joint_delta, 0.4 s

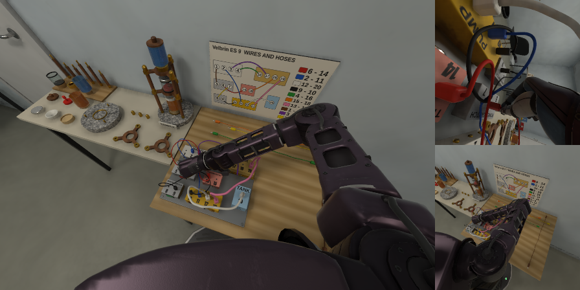R joints 73 24 -121 105 -9 -9 16, 397 101 75, 59 44 -68, -60 80 0, 0, tips 10 37 105, 14 45 106, 5 38 54, -8 35 48, -18 34 43. Torso joints 717. Base. Head -5 57. Camera 121 -8 645, 54 -4 -84, -8 -100 0

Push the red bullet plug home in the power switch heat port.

R510500496508506497503511t503485500i498510499m500499509r500499506l500499504 B500500500 E499500
